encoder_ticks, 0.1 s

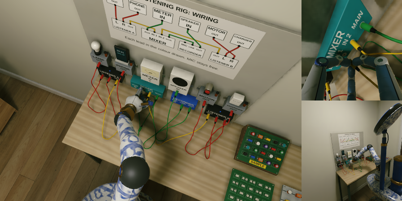R joints 12 32 37 113 61 -30 119, 656 136 102, 78 2 -62, -62 -2 -78, 8, tips 0 -11 131, 11 4 132, -12 6 132. Torso joints 461. Base. Camera 199 -93 1282, 35 13 -93, 38 -92 1
2187,2416,2474,3338,2741,1701,3399,8,0,-11,131,11,4,132,-12,6,132,461,0,0,2048

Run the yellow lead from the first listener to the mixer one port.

2183,2417,2473,3336,2748,1696,3398,0,0,-4,126,-3,-2,123,2,-1,123,461,0,0,2048
